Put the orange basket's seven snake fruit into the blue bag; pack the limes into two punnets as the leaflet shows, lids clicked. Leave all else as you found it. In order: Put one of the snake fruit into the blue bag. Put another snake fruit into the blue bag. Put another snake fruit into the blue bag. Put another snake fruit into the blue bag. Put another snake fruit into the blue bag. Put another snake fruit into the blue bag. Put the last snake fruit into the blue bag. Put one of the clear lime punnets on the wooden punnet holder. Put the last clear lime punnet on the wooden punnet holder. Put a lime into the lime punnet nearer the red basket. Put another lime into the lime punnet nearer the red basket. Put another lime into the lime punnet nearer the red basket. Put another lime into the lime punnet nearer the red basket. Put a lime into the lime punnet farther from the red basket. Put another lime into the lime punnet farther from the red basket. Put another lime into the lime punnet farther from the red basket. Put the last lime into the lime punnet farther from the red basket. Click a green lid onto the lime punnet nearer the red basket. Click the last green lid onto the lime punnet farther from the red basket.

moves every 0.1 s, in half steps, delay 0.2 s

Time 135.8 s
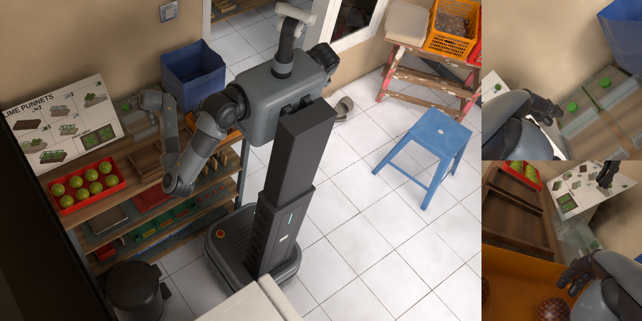C555 R491919599486599499401486494064t517506624i527587625m506587624r487540567e608853609 L429882573500600500559500419096t517513622i529394623m506393625r482393621e473845469

hold
Rt500503500i500497500m500497500
Rt500509500i499491500m500492500
Rt500512500i499488500m500488500
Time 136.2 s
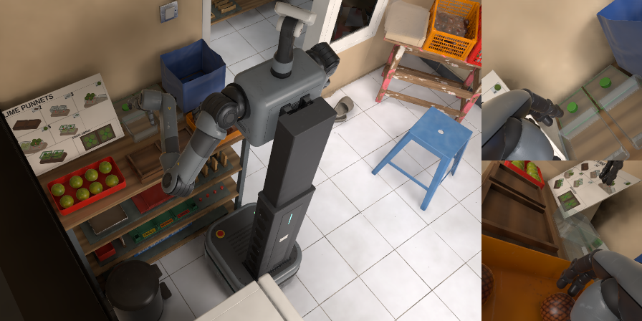C555 R491920599486599499401486494063t517507624i527586625m506587624r487540567e607853609 L429882573500600500559500419096t517513622i529394623m506393625r482393621e473845469

Rt500511500i499488500m500488500
Rt500510500i499489500m500488500
Rt500501500i500495500m500501500
Ri500500499m500499500
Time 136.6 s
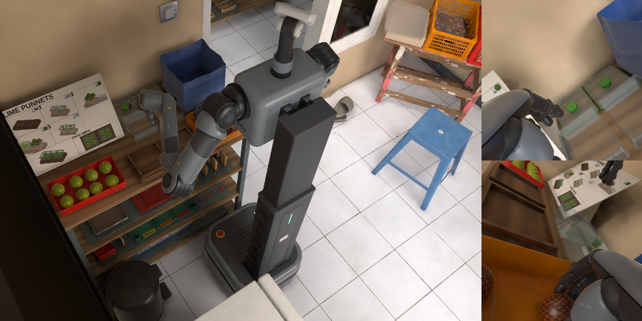C555 R491920599486599499401486494040t517517624i526573625m506575625r487540567e607853609 L429882573500600500559500419096t517513622i529394623m506393625r482393621e473845469

Rt500506499i500499500m500497499r500500499
Rt501511498i500496499m500494498r500500497
Rt501512498i500495499m500493498
Ri500495499r500500497
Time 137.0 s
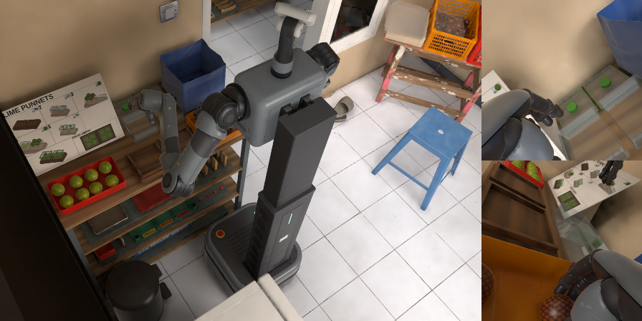C555 R491920599486599499401486494039t517518624i526572625m506575625r487540566e607853609 L429882573500600500559500419096t517513622i529394623m506393625r482393621e473845469

Rt501512498i499493499m500492498r500500497
Rr500500497
Rr500500497
Rt500508499i500496499m500495499r500500497
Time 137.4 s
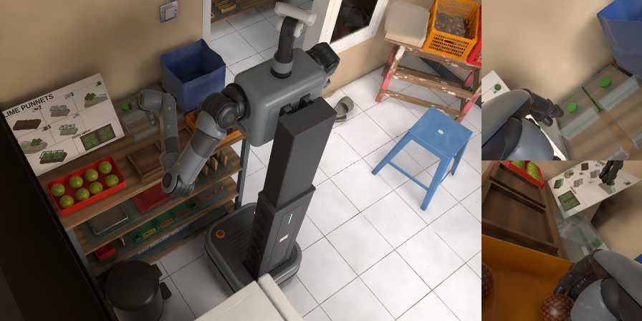C555 R491920599486599499401486494037t517519623i526571624m506574624r487540562e607853609 L429882573500600500559500419096t517513622i529394623m506393625r482393621e473845469

R500496500
R500480500r500501498
R500458500500502500500t501509499r500501498
R498432502502506496500
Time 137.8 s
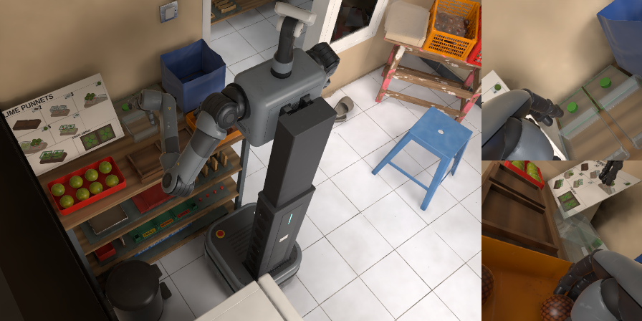C555 R491919599486599499401486494037t517519623i526571624m506574625r487541559e608852609 L429882573500600500559500419096t517513622i529394623m506393625r482393621e473845469

R496410504504510490500
R496400508504514486500m500494499r500501499e485482530
R494396514504516486500t501511498i500495499
R493396526506516486500t501513498m500493498
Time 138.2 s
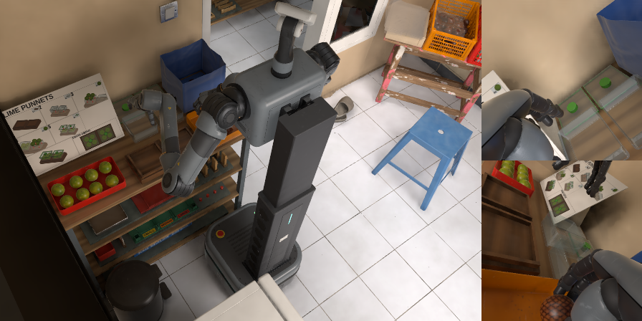C555 R491901600492600502400492501037t517518623i526571624m506574625r487542557e607850614 L429882573500600500559500419096t517513622i529394623m506393625r482393621e473845469

R493400534506516484500i500494499r500501500
R493404544504516484500
R491408554504516486500m500493498
R490418568506516486500
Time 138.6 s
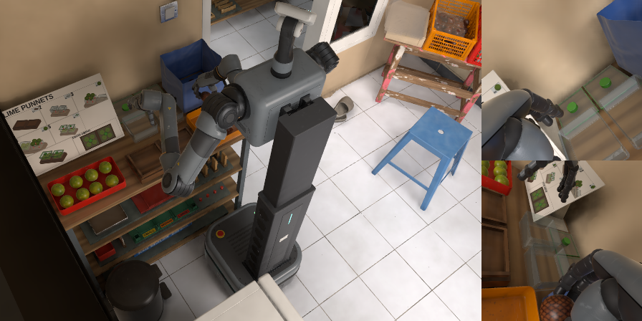C555 R490879608503600505401503514037t517519623i526570624m506573625r486543556e600845621 L429882573500600500559500419096t517513622i529394623m506393625r482393621e473845469

R490428578506516484500
R488448588506516484500
R488466594506514486500
R489490600504514488500t501511498i500495499
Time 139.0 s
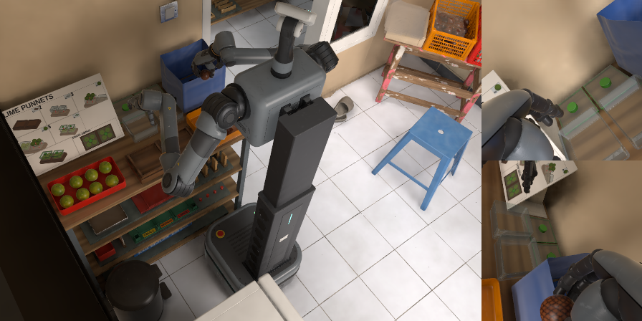C555 R488864625516598508404513526037t517519623i526570624m506573625r486543557e590837628 L429882573500600500559500419096t517513622i529394623m506393625r482393621e473845469

R491512600504516486500t501513498
R490538592506516486500
R490558584506516488500
R492576570506516488500
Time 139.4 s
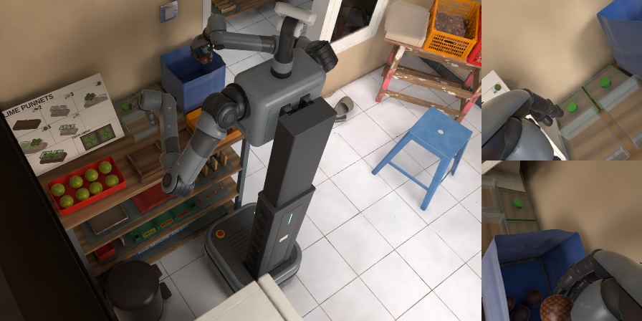C555 R486867646527596508410523537037t517519623i526570624m506573625r486543557e584832632 L429882573500600500559500419096t517513622i529394623m506393625r482393621e473845469

R493586556508516488500
R495596542508516486500e462504487
R495602530508516486500e458506481
R497604520506516488500
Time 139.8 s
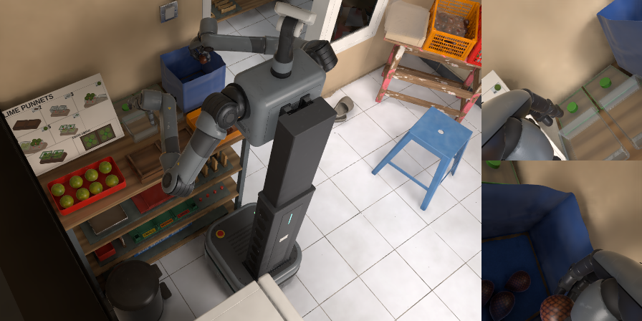C555 R485885659539592508418531549037t517519623i526570624m506573625r486543557e575832630 L429882573500600500559500419096t517513622i529394623m506393625r482393621e473846469

R498604512506514490500
R498598506506510492500
R500586500504504496500
R500564498
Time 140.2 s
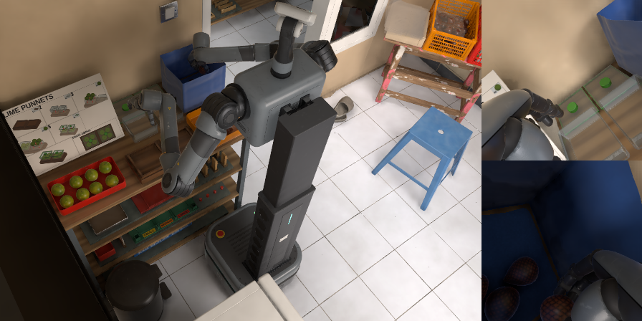C555 R484907662548587506427536558037t517519623i526571624m506573625r486543557e564834623 L429882573500600500559500419096t517513622i529394623m506393625r482393621e473846469

R500544498502500500500t501509499i500496500m500495499
R502524500t500503500i500499500m500498500
Rt500499500i500501500m500501500
Rt500499500m500501500
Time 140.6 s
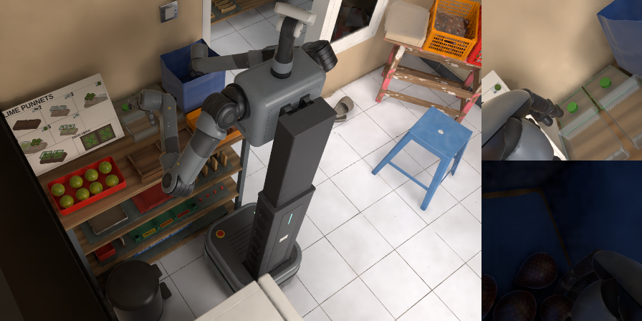C555 R484917662549587506428537559038t517518624i526571625m506574625r486543557e559836618 L429882573500600500559500419096t517513622i529394623m506393625r482393621e473846469

Rt500499500i500502500m500502500
Rt500498500i500502500m500502500
Rt500495500i501508500m500505500r500499502
Rt500493500i501509500m500507499r500499505
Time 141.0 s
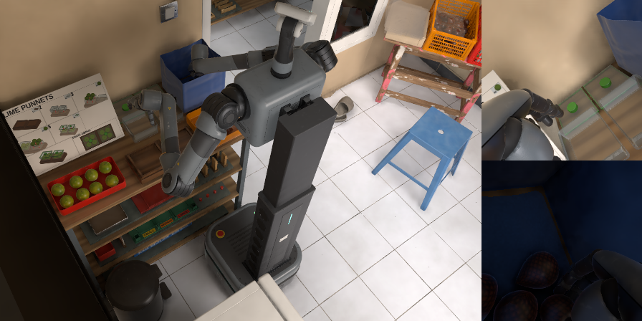C555 R485917662549587507428536559042t517516624i526573625m506576625r486543557e559836618 L429882573500600500559500419096t517513622i529394623m506393625r482393621e473846469

Rt500495500r500499505
Rr500499505
Ri500502500r500499505
Ri500501500r500499504
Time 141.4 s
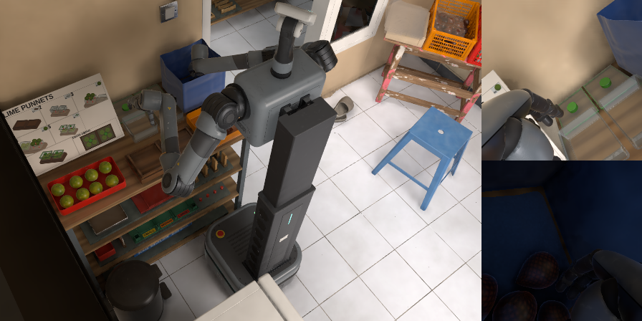C555 R485917662549587507428536559056t517511624i527582625m506583624r487542562e559836618 L429882573500600500559500419096t517513622i529394623m506393625r482393621e473846469

Rr500499503
hold
hold
R500478498
R500454498t500497500i500503500m500503500
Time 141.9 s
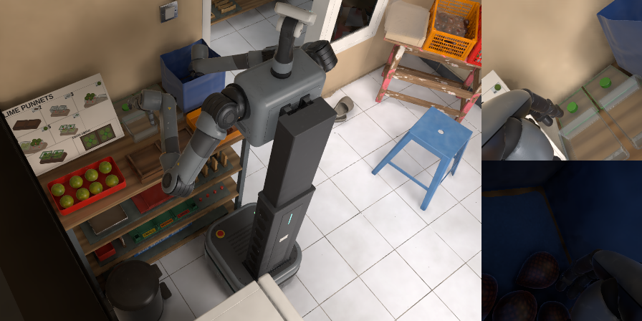C555 R485917662549587507428536559057t516510624i527583625m506583624r487540566e560836618 L429882573500600500559500419096t517513622i529394623m506393625r482393621e473846469

R500428498t500496500i500504500m500504500
R502406496e531480535
R504396492e531476535
R506394484
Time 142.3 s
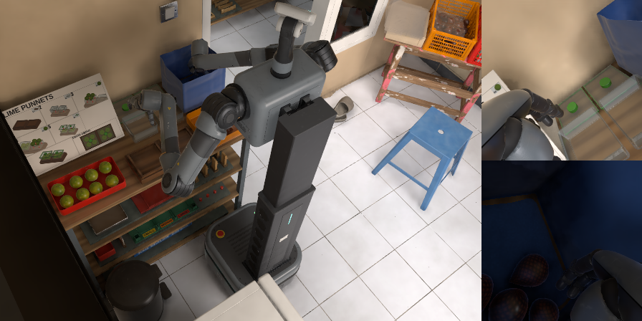C555 R484905662548587507427536559062t516507624i527586625m506586624r487540566e566834624 L429882573500600500559500419096t517513622i529394623m506393625r482393621e473846469

R509398474496494500500
R511404466494488500500
R513424466490478500500
R513446470486470500500
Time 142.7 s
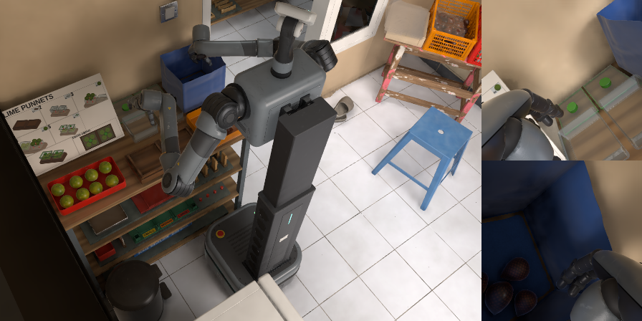C555 R486883658547588507425535556064t516506624i527587625m506587624r487540566e572831629 L429882573500600500559500419096t517513622i529394623m506393625r482393621e473846469

R513462472486466500500
R511468470486466502500
R513472466484466502500
R515476464484464502500
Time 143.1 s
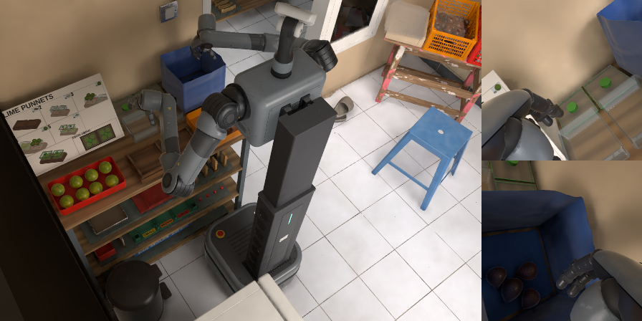C555 R489871651544589510414538535064t516506624i527587625m506587624r487540566e579830632 L429882573500600500559500419096t517513622i529394623m506393625r482393621e473846469

R517482462484464502500e524496507
R517484462486466502500e522496507
R517488462486466502500
R517494460484466502500
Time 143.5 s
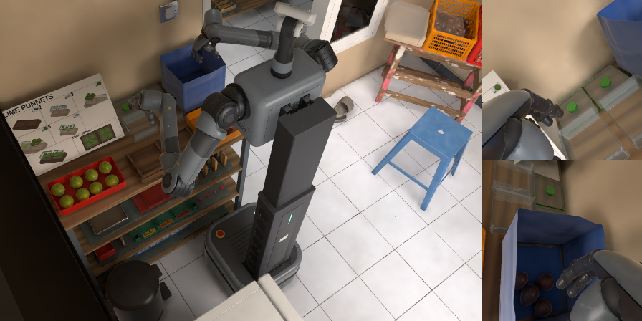C555 R492866643539591512408539506064t516506624i527587625m506587624r487540566e584829634 L429882573500600500559500419096t517513622i529394623m506393625r482393621e473846469

R517498458484466502500
R517500458486466502500
R517504460486466502500
R517506460484466502500
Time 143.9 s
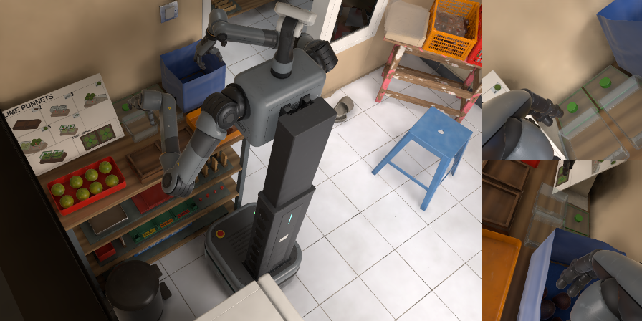C555 R496865634534593511409536478064t516506624i527587625m506587624r487540566e589830633 L429882573500600500559500419096t517513622i529394623m506393625r482393621e473846469

R517508462484466502500
R517512462486466502500
R517514462486466502500
R517516462486466502500
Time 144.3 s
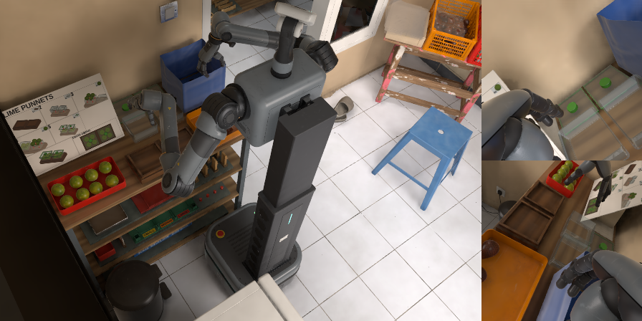C555 R500867625529595510418530451064t516506624i527587625m506587624r487540566e591832632 L429882573500600500559500419096t517513622i529394623m506393625r482393621e473846469

R517518464486466502500
R517520464484466502500
R515522464484466502500
R515526464486468502500
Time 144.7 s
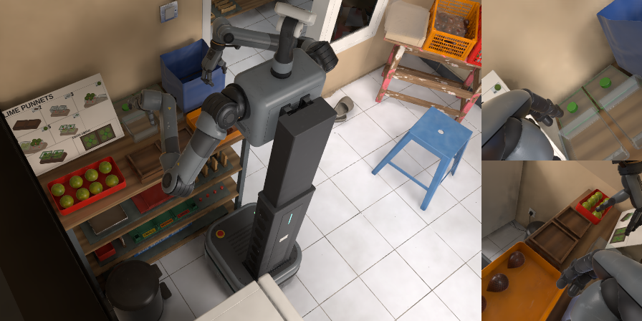C555 R503871617524597507434522428064t516506624i527587625m506587624r487540566e593834631 L429882573500600500559500419096t517513622i529394623m506393625r482393621e473846469

R521540449492478500500
R526558435496488500500
R530572429
R528578435
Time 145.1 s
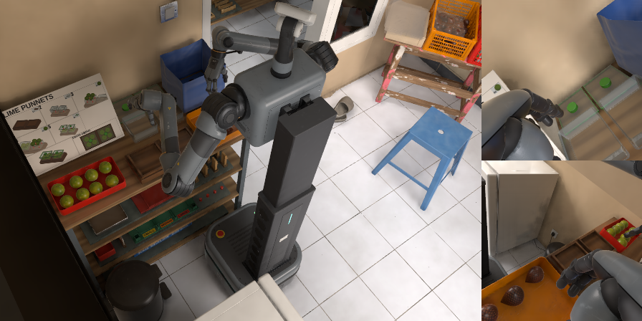C555 R507878606522597504450515415064t516506624i527587625m506587624r487540566e595839627 L429882573500600500559500419096t517513622i529394623m506393625r482393621e473846469

R523586447
R517588460
R509570476
R506550490
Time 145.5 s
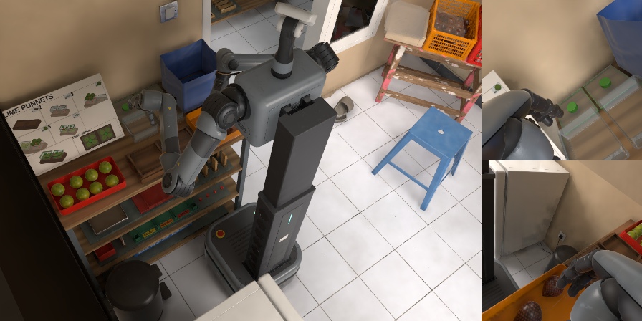C555 R513896593522597503451514414064t516506624i527587625m506587624r487540566e600845621 L429882573500600500559500419096t517513622i529394623m506393625r482393621e473846469

R502526498
hold
hold
hold
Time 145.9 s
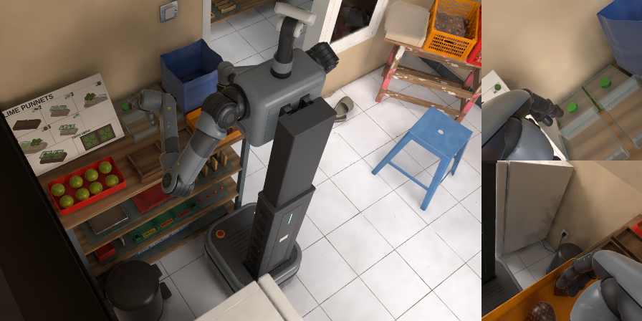C555 R513905591522598503450514414064t516506624i527587625m506587624r487540566e600847619 L429882573500600500559500419096t517513622i529394623m506393625r482393621e473846470

R502504500496500506500
R504506500494500512500
R506510498490500518500
R508514498487500524500
R510518498485500528500
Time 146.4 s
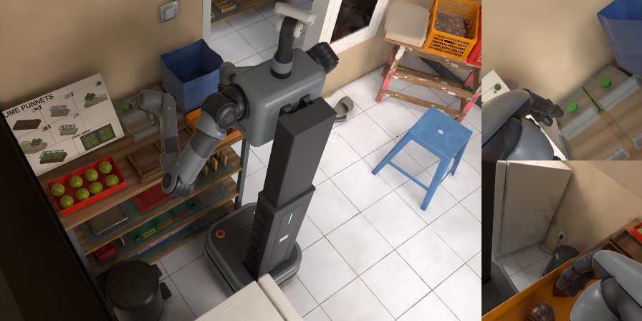C555 R514906591516599500450508414064t516506624i527587625m506587624r487540566e605847618 L429882573500600500559500419096t517513622i529394623m506393625r482393621e473846469

R510524498485500528500
R506538498491500520500
R502550498494500510500
R500546498
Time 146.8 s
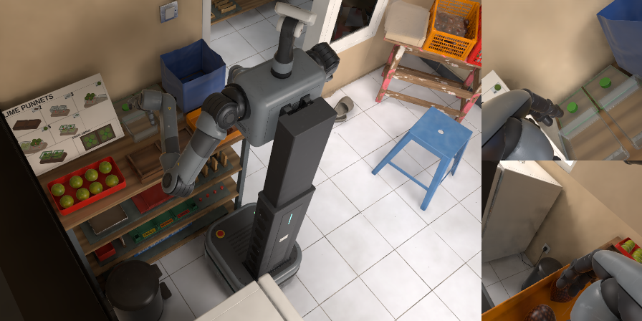C555 R515911590496599489450489414064t516506624i527587625m506587624r487540566e613849613 L429882573500600500559500419096t517513622i529394623m506393625r482393621e473846469

R502536498
R502520498
hold
hold
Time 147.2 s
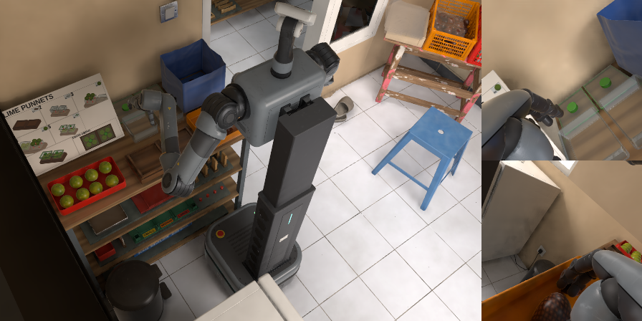C555 R515920589494599487451486414064t516506624i527587625m506587624r487540566e612850611 L429882573500600500559500419096t517513622i529394623m506393625r482393621e473846469

Rt500503500i500497500m500497500
Rt500509500i499492500m500492500
Rt500512500i499488500m500488500
Rt500511500i499488500m500488500
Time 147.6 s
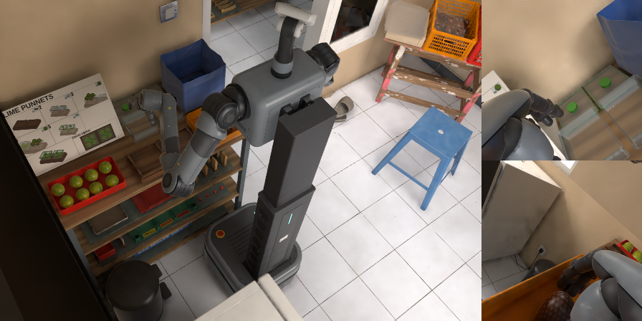C555 R515921589493599488451486414061t517508624i527585625m506586624r487540566e612850611 L429882573500600500559500419096t517513622i529394623m506393625r482393621e473846469

Rt500510500i499489500m500488500
Rt501499500i500499500m500501500
Rt501505499i500498499m500501499r500500499
Rt502510498i500496499m500500499r500500497
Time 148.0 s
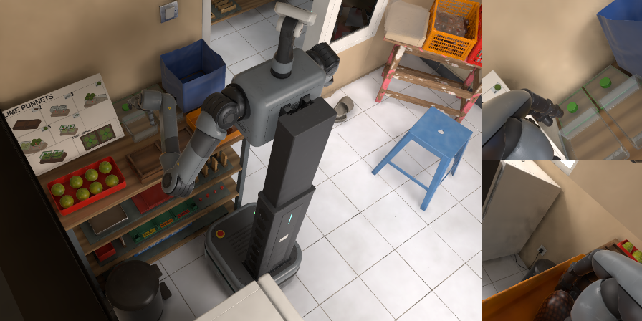C555 R515921589493599488451486414041t516516624i526574625m506573625r487540566e612850611 L429882573500600500559500419096t517513622i529394623m506393625r482393621e473846469

Rt501512498m500496499
Ri500494499r500500497
Rt500512498i499490498m500493499r500500497
Rr500500497
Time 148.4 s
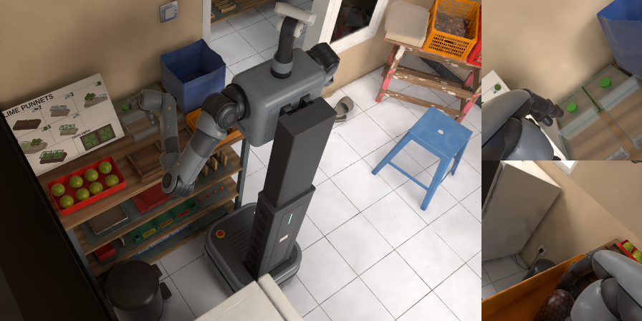C555 R515921589493599488451486414040t517519623i526576625m506574624r487540564e612850611 L429882573500600500559500419096t517513622i529394623m506393625r482393621e473846469

Rt501512498r500500497
R500496500t501508499i499493499m500497499r500500497
R500478500
R500456502500502500500r500501498
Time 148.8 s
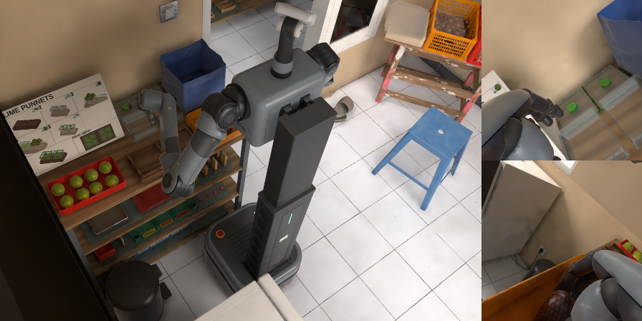C555 R515921589493599488451486414038t516519623i526574624m506573624r487540560e612850611 L429882573500600500559500419096t517513622i529394623m506393625r482393621e473846469

R498432502500510494500i500494499
R496410502498520488500
R492398506496526486500t502510498m500496499r500501499
R488396512496528486500t502512498i499493499
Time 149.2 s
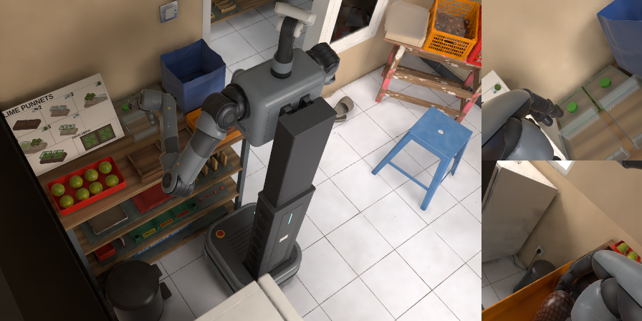C555 R515909590496599488446487417039t516518623i526574624m506573624r487541558e615848614 L429882573500600500559500419096t517513622i529394623m506393625r482393621e473846469

R484398518498528484500t502513498i499492499m500495499r500501499
R481398526498528484500r500501499e483486520
R477402531496528484500
R473402535496528484500
